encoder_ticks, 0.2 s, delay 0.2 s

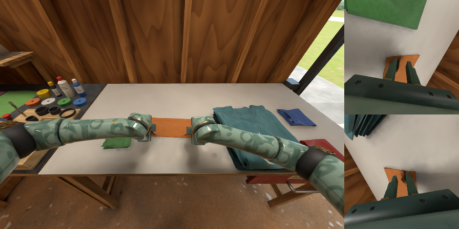R joints 66 31 -75 110 56 -102 16, 558 -105 847, 63 1 -78, -78 0 -63, 22. L joints 83 33 -95 107 58 -88 21, 574 113 845, 63 -1 -78, 78 1 63, 24. Torso joints 268. Base. Head 0 43. Camera 179 0 1308, 73 0 -68, 0 -100 0
2804,2397,1190,3303,2681,889,2228,22,2995,2418,971,3269,2713,1044,2292,24,268,0,0,2048,2048,2536

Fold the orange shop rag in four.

2826,2394,1210,3307,2816,827,2238,28,3031,2420,969,3276,2839,1025,2275,27,267,0,0,2048,2048,2536
